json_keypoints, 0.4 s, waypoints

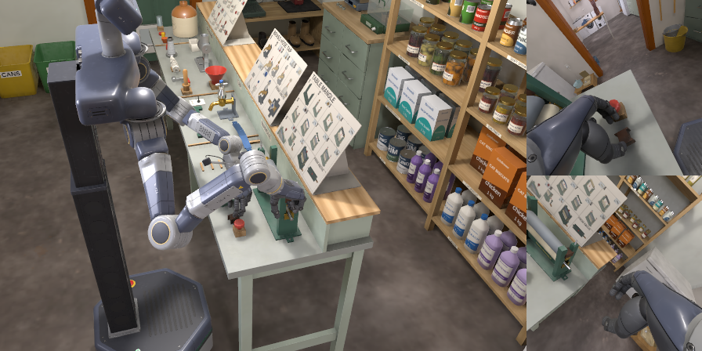R 430 -443 322, 0 0 -100, 97 26 0, 40, tips 15 20 124, 23 74 125, 6 75 125, -10 40 66, -21 39 59. L 357 -109 62, -14 -2 -99, -18 98 0, 42, tips 15 -18 124, 24 -75 125, 6 -75 125, -10 -40 66, -22 -39 60. Base. Camera 45 -1409 1243, 25 75 -61, 96 -29 2
{"right": {"points": [429.4, -443.0, 442.1, 401.0, -450.3, 322.0, 458.7, -434.9, 322.2], "thumb": [15.1, 19.8, 124.3], "index": [23.3, 74.3, 125.1], "middle": [5.9, 74.6, 125.5], "ring": [-10.1, 39.9, 66.3], "little": [-21.1, 39.4, 59.4]}, "left": {"points": [373.6, -105.8, 180.6, 351.7, -78.2, 61.8, 363.0, -138.8, 61.7], "thumb": [15.0, -18.3, 124.3], "index": [23.6, -75.0, 125.5], "middle": [6.0, -74.9, 125.3], "ring": [-9.9, -40.1, 66.2], "little": [-21.6, -39.2, 59.7]}, "base": [0.0, 0.0, 0.000]}

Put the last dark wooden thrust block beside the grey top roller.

{"right": {"points": [429.4, -443.0, 442.1, 401.0, -450.4, 322.0, 458.7, -435.0, 322.2], "thumb": [15.2, 19.6, 124.3], "index": [23.4, 75.0, 125.1], "ring": [-10.1, 39.9, 65.9], "little": [-21.6, 39.4, 59.4]}, "left": {"points": [374.0, -101.2, 144.8, 353.0, -74.1, 25.7, 363.7, -134.4, 25.9], "thumb": [15.2, -18.7, 124.4], "index": [23.6, -74.8, 125.6], "middle": [6.0, -75.1, 125.4], "ring": [-10.0, -40.2, 66.5], "little": [-21.1, -39.2, 58.9]}}
